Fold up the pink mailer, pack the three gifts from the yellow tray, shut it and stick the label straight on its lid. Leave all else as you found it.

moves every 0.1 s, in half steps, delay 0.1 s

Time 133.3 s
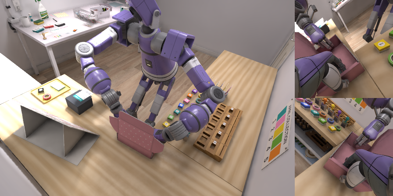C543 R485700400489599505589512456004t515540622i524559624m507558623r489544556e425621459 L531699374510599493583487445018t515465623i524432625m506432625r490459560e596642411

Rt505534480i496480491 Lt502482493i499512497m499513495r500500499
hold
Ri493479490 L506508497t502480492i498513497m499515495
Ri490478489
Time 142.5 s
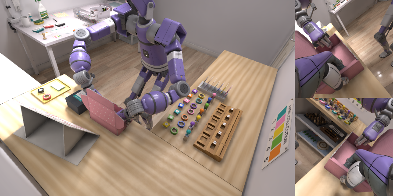C543 R441700435490599506586512450004t513540622i521559624m508559623r489544556e409623508 L485700405511599492579486440004t517460622i524441624m510442623r490457556e557652432

R500502500 L500502500
R500504500t500525487i499487494m498489494 L499504499t503473486i497513495m496514493
Rt500509497i500496499m499496499 Lt501490496i499504498m498505498
Rt500499500i500501500m500501500 Lt500501500i500499500m501499500
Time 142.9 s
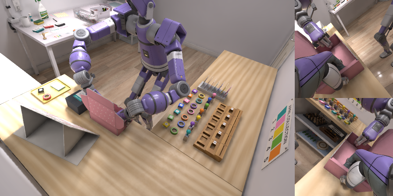C543 R441700435490599506586512450004t514540622i521559624m507559623r489544556e408623509 L485700405510599492579487440004t517460622i523441624m509442623r490457556e557652432

Rt500499500i500501500 Li501499500m501498500
R500504500t499499499i500502500m501502500 L500504500t500501500i500498500m501498500
Rt499499499i500502500m501502500 Lt500501500i500498500m501498500
Rt500493500i500507500m500506500r500499502 Lt500507500i500494500m501494500r500501502
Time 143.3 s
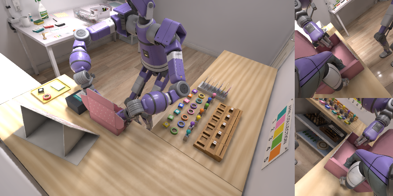C543 R441700435490599506586512450008t514537623i521561624m508560623r489544556e409623509 L485700405511599492579486440009t517463623i524439624m509440623r490457556e557652432

Rt501486501i501512501m500508501r501496504 Lt499514501i500488501m500492501r500500504
Rt501488502i502509502r501498505 Lt499512501i500491501m498493501r500501506
Ri502503501m499503501r501498510 Lt499507501i500497501m498496501r500504508
Rt501498501i501498500m499501501r500499510 Lt499502501i500502501r500503510
